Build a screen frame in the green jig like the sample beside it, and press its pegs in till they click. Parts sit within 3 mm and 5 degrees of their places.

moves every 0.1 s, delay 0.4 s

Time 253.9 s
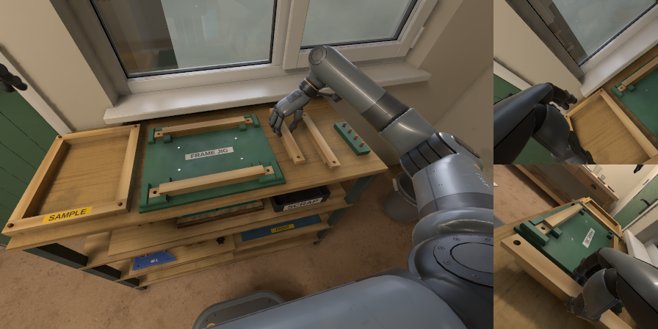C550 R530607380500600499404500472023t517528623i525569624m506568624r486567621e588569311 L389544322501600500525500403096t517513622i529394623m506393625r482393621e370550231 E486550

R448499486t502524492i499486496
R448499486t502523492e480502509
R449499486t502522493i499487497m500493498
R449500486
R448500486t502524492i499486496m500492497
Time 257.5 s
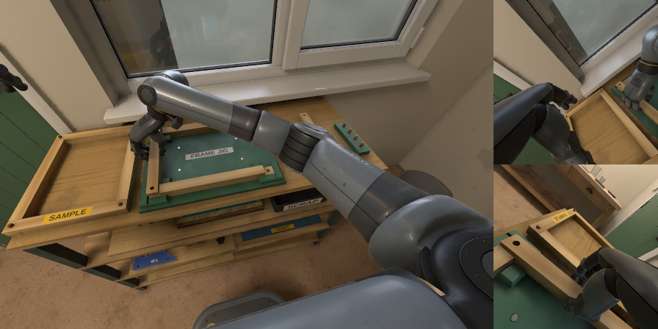C550 R426609352498600502405499469024t517527623i525568625m506568625r486567621e527569320 L389544322501600500525500403096t517513622i529394623m506393625r482393621e370550230 E486550

R500505501
R500504501
hold
hold
hold
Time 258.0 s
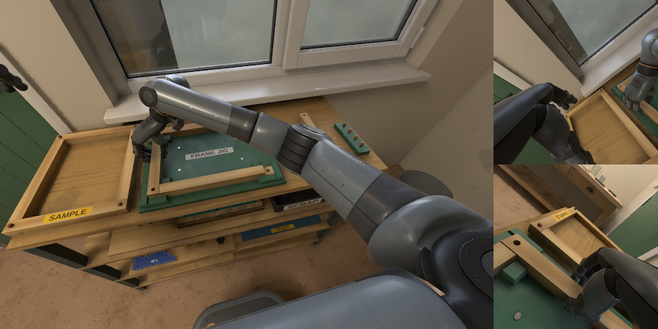C550 R426612352499600499405499469024t517527623i525568625m506568625r486567621e526570320 L389544322501600500526500403096t517513622i529394623m506393625r482393621e370550231 E486550

Rt501518495i499490497m500495498r500497499
R500501500t500505499i500497500m500498500r500499500
R500500501t500499500i500501500m500501500r500501500
R500498501
R501493500i500501500m500501500r500501500
R501487500t500499500i500501500m500502500r500502500
R505479501t500494500i501505500m500506500r499506500
R512474502i501505500
R528480505500501500500i500503500m500503500
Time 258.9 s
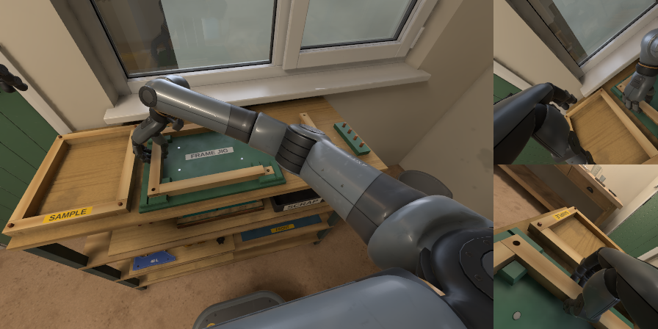C550 R426612352499600499405499469028t517525624i526570625m506569625r486568621e526569320 L389544322501600500526500403096t517513622i529394623m506393625r482393621e370550231 E486550

R543490508i500499500e540503508
R552497511i500499500
R554499511499501500500
R554501511
R554501511500501499500
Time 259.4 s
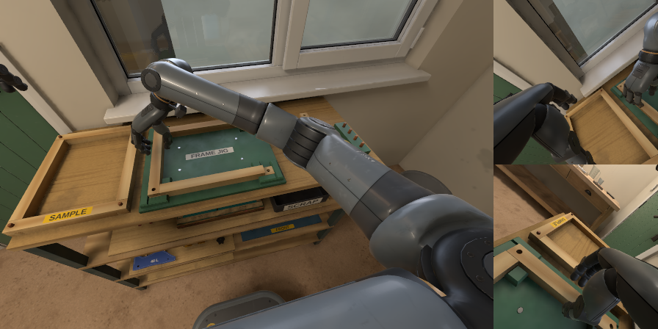C550 R432602353499600499405499470038t517520624i526575625m506575625r485574621e532568322 L389544322501600500525500403096t517513622i529394623m506393625r482393621e370550231 E486550

R554501510
R555500511
R554500511499501500500
R553500511e536497490
R554500511500501499500
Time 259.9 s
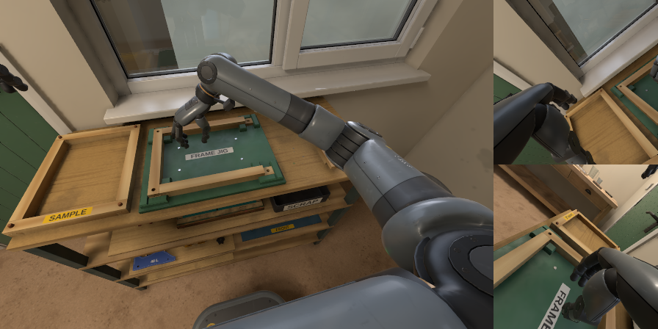C550 R460601359499600499404499472038t517519624i526574625m506575625r485574621e556571323 L389544322501600500525500403096t517513622i529394623m506393625r482393621e370550230 E486550

R554500511
R553500510
R553500511499501499500
R553500511
R553500511500501500500
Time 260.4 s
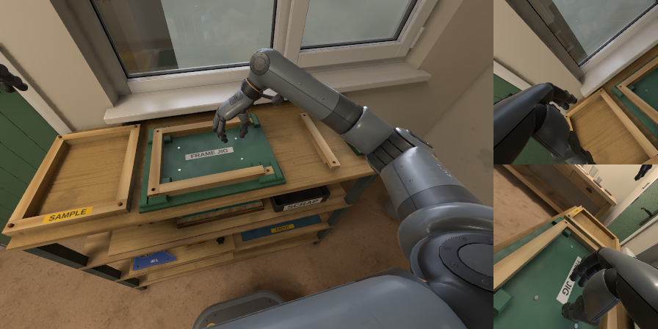C550 R489601365499600499404499474038t517519624i526574625m506575625r485574621e576571317 L389544322501600500525500403096t517513622i529394623m506393625r482393621e370550231 E486550

R553500511
R553500511500501499500e518490489
R554500511e516489490
R553500511500501499500e512492492
R551501510e509493494
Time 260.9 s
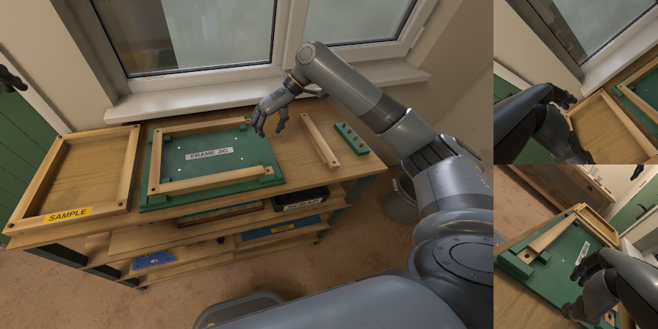C550 R518601371499600499403499475038t517519624i526574625m506575625r485574621e590569310 L389544322501600500525500403096t517513622i529394623m506393625r482393621e370550230 E486550

R546503509e506494496
R538507508500501500500e504497497
R528511506
R516511503500500499500
R506509501
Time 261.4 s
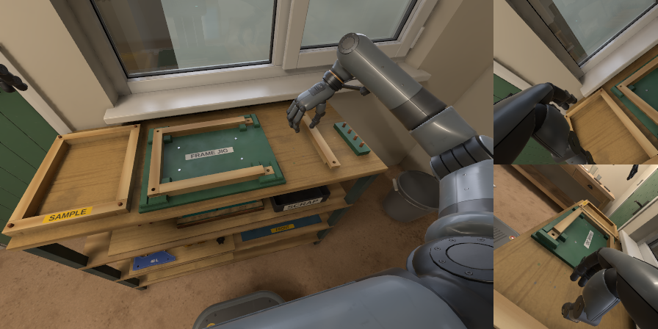C550 R547601377500600499403500476038t517519624i526574625m506575625r485574621e598565305 L389544322501600500526500403096t517513622i529394623m506393625r482393621e370550231 E486550

R501506500
R500502500
hold
hold
R500504500
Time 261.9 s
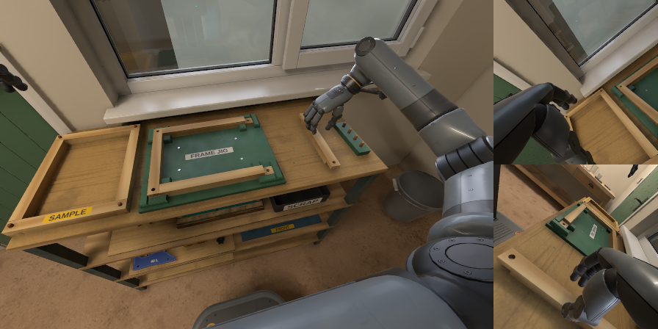C550 R560606380500600499403500477038t517519624i526574625m506575625r485574621e599565304 L389544322501600500525500403096t517513622i529394623m506393625r482393621e370550231 E486550

R500510501
R500514501
R500515500
R500513500
R500509500t500503500i500497500m500497500r500497500
R500505500t500505500i500495500m500495500r500495500
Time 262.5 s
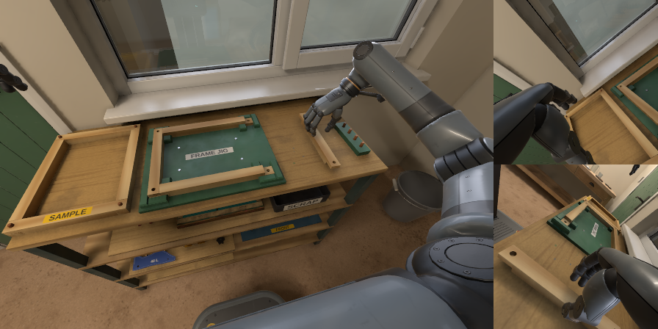C550 R560609380500600499403500477038t517519624i526574625m506575625r485574621e599566304 L389544322501600500525500403096t517513622i529394623m506393625r482393621e370550231 E486550

R500504499t500505500i500495500m500495500
Rt500504500i500495500m500495500r500495500
R500500500t500504500i500501500m500495500r500496500
Rt500501500i500499500m500499500r500495500
Rt501516495i499490497m500496498
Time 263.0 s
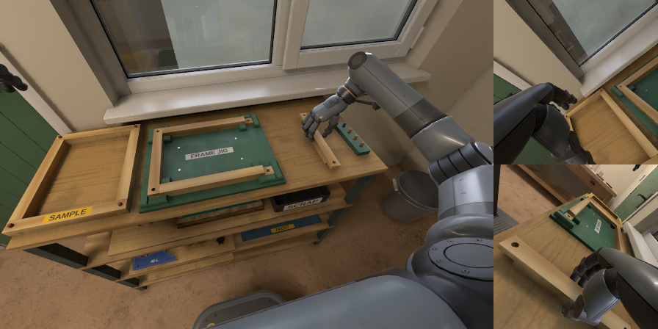C550 R560615380500600499403500477034t517521624i526571625m506572625r485571621e598568304 L389544322501600500526500403096t517513622i529394623m506393625r482393621e370550231 E486550

R500499500t503532488i498481494m500492496r500495499
R500494500t505540482i498477492m500489495r501493498
R500487500i498477492
R499478499t504539482i498476491m500488495
R496472499t504537484i498477492m500488496
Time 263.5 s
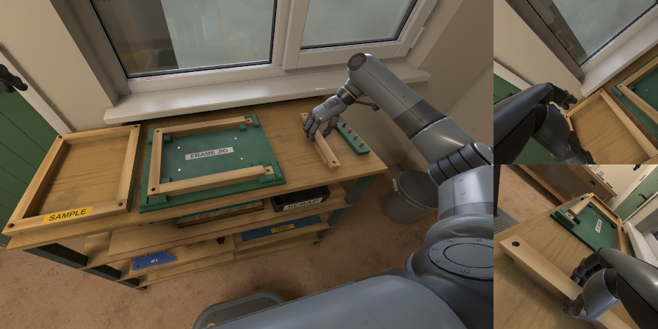C550 R560615380500600499403500477026t517525624i525568625m506568625r486566621e598568304 L389544322501600500526500403096t517513622i529394623m506393625r482393621e370550231 E486550

R484471497t503533487i498479493m500489497
R470476495499499500500t503530489i498481494m500491497r500494498
R459485494t502526491i499484495m500492497r500495498e494498506
R454495493500498500500t502523493i499486496m500493498e492501507
R453499492t501520494i499488497m500494498r500496499
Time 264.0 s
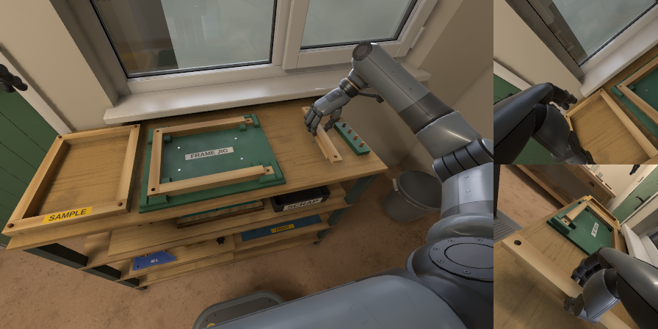C550 R559607380500600499403500477023t517527623i525568624m506567624r486566621e599565304 L389544322501600500525500403096t517513622i529394623m506393625r482393621e370550231 E486550

R453500492t501519495m500495498r500497499
R453500493500499501500t501518495i499489497
R453500493t501520494
R455500493500499500500t502522493i499488496
R458501493500499500500t502525492i499486496m500494498
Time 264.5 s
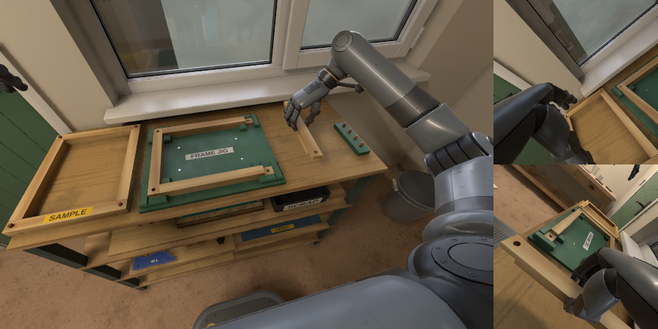C550 R538600377501600499403501475024t517526623i525567625m506567625r486565621e595565307 L389544322501600500526500403096t517513622i529394623m506393625r482393621e370550230 E486550

R466505494t502526492i499485496m500493498r500496499
R475508496t503527491
R486509498
R494508499t503526491
R499505500t502525492i499486496
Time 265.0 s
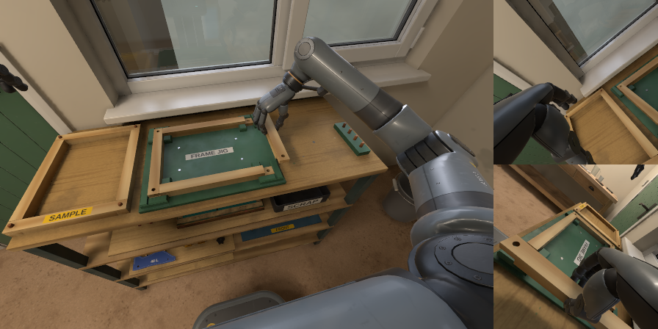C550 R514601373501600499404501473024t517526623i525567624m506567624r486565621e586569313 L389544322501600500526500403096t517513622i529394623m506393625r482393621e370550230 E486550

Rt502523493m500494498
Ri499487496
Rt502522493r500497499
R501499500500499501500t502520494i499488496m500495498
R500501500501498501500
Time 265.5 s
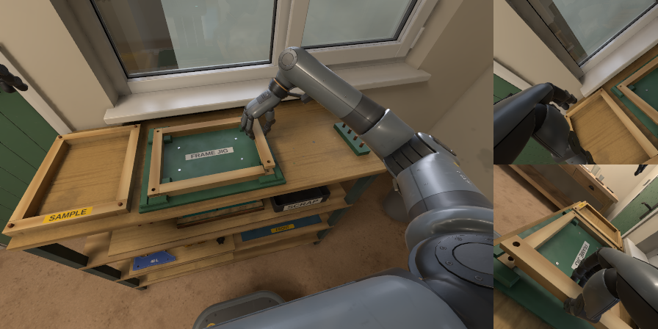C550 R506605372501600499404500473024t517526623i525567625m506567625r486566621e582571314 L389544322501600500526500403096t517513622i529394623m506393625r482393621e370550230 E486550

R500503500502497502500i499488497
R500505500t502523493i499487496m500494498
R500505500501499501500t502525492i499486496m500493498r500496499e502500499
R499505500i499485496e502499499
R500505500
R500505499
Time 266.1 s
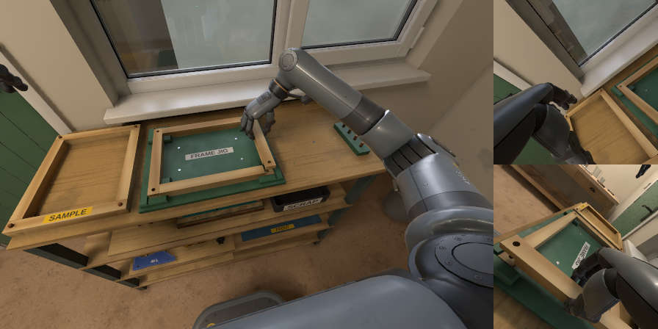C550 R506606372499600500404499470024t517526623i525567625m506567624r486566621e583572314 L389544322501600500526500403096t517513622i529394623m506393625r482393621e370550230 E486550

R500504497
R500503497t502523493i499487496m500494498
R500504498
R500505499499500499500t502521494
R499506500497499499500
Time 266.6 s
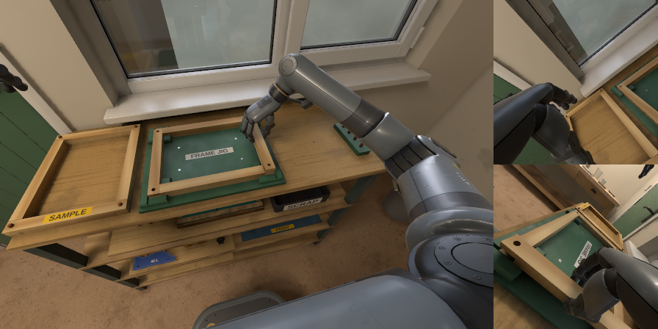C550 R506609372498600501405498470024t517526623i525567625m506567625r486566621e583573313 L389544322501600500525500403096t517513622i529394623m506393625r482393621e370550230 E486550

R499506500
R500506500
R501504501499500500500t502523493m500495498
hold
hold
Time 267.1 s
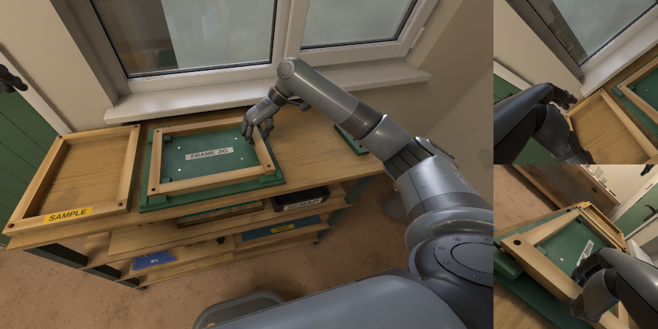C550 R506611371499600499405498470024t517526623i525567625m506567625r486565621e582573313 L389544322501600500526500403096t517513622i529394623m506393625r482393621e370550230 E486550

Rt502524492i499486496m500494498
R500502500
Rt501515496i499492498m500496499r500498499
R500501500t500502500i500498500m500499500r500499500
R501500500t500499500i500501500m500501500r500501500
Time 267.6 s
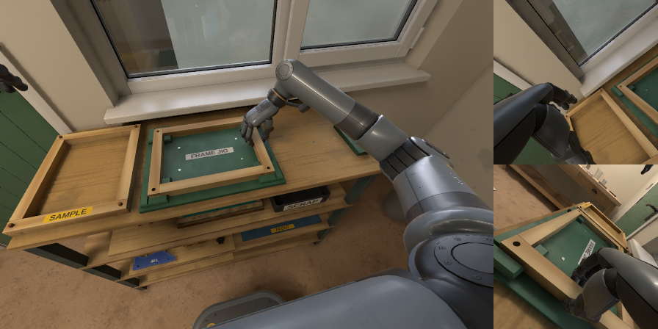C550 R506612372499600498405498469024t517526623i525567625m506567624r486565621e581574314 L389544322501600500526500403096t517513622i529394623m506393625r482393621e370550231 E486550

R501499501t500499500i500501500m500502500r500502500
R501497501t500499500i500502500m500502500r500502500
R500490500t500498500i500502500m500503500r500503500
R500483499t500497500i500503500r500503500
R500478499m500502500r500503500
R500478500t500499500i500501500r500503500
R500483500m500501500
R500490500
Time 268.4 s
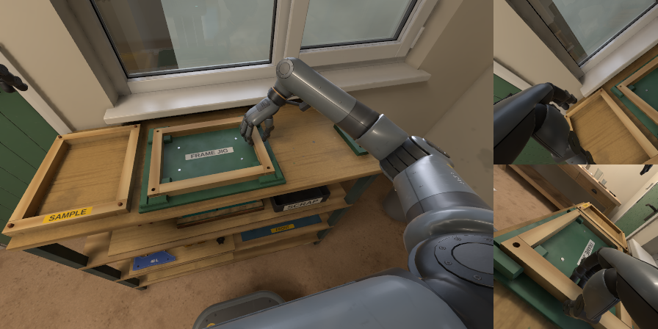C550 R506611372499600497405498469030t517523624i526570625m506569625r486568621e581573314 L389544322501600500525500403096t517513622i529394623m506393625r482393621e370550230 E486550

hold
R500499500
hold
hold
Ri500501500
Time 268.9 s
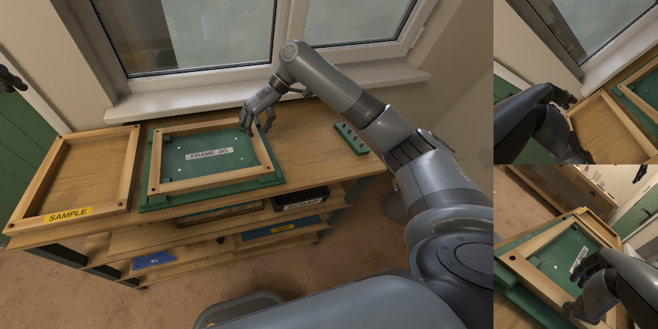C550 R506601372499600497405498469034t517521624i526572625m506572625r485572621e582570315 L389544322501600500525500403096t517513622i529394623m506393625r482393621e370550231 E486550

Rt500494501i501507501m500493496r500497499
Rt500483502i502519502m500481482r501483489
Rt500473500i503527500m500473463r502469470
Rt500473497i502524497m500482463r501473454
Rm500493472r500487462
Rr500498480
Rm500499493r500499494
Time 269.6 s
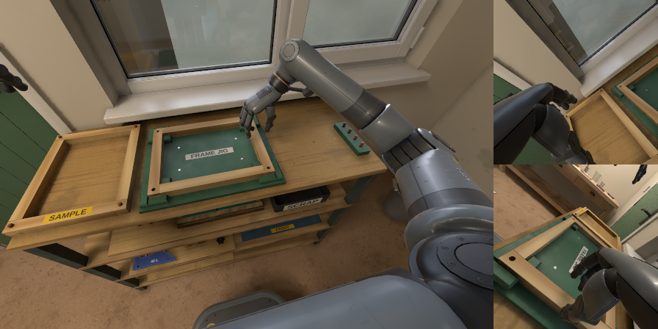C550 R506601372499600497405498469045t517510625i527586627m506557612r486560614e581570315 L389544322501600500526500403096t517513622i529394623m506393625r482393621e370550231 E486550

Rr500501496
hold
hold
Rr500500499
Rt500505501i500501500
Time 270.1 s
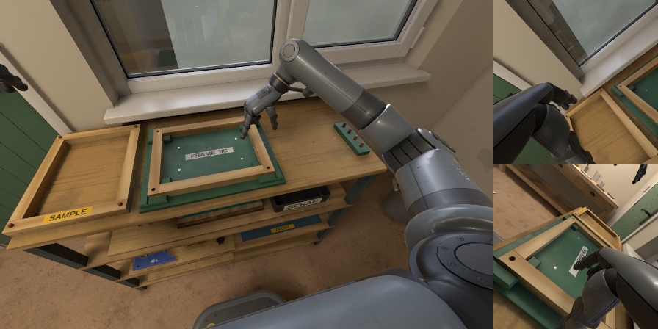C550 R506601372499600497405498469068t517488622i529601625m506544576r487539570e581570315 L389544322501600500526500403096t517513622i529394623m506393625r482393621e370550231 E486550

R506500501t500513502i499495500
R513499504t500516499i499489500
R522499507500501500500t500514495i499489499
R530500509500503500500t500512489i499490493
R536500510500505500500t500512486i499488486
R539500512500508500500t500510490i499489486e518494490
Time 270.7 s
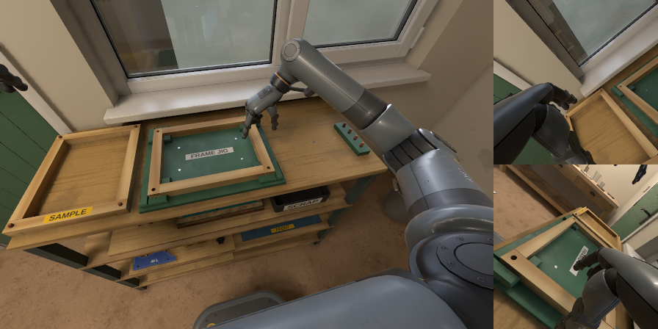C550 R508601372499600497405498469058t517496624i528598625m506544575r487540567e582570315 L389544322501600500525500403096t517513622i529394623m506393625r482393621e370550231 E486550

R540500512500510500500t500510494i499490491e520492488
R540499512501511501500t500509498i499490497
R541500512501511501500t500512499i499490499
R541500512500511500500t500508500i499491499
R541500513500511500500t501504498i500494497m500500498r500500499
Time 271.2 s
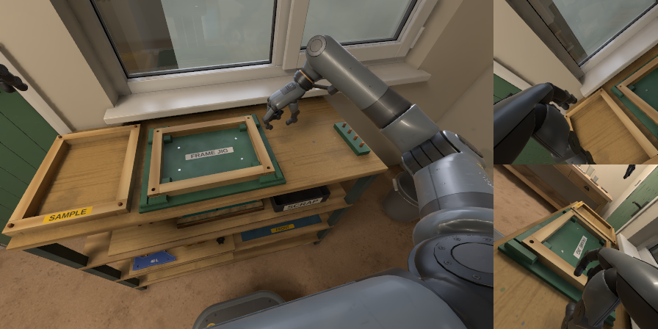C550 R525601378498600497402498479027t517517609i527577611m506544575r487540567e589568311 L389544322501600500525500403096t517513622i529394623m506393625r482393621e370550231 E486550

R541500513500511500500t500494500i500498500m500501500r500500499
R540500512500510500500t500497500i500497501r500500501
R541500512500510500500t500500501m500500501r500500501
R541500512501511501500t500503500
R541499512501511500500t500504500
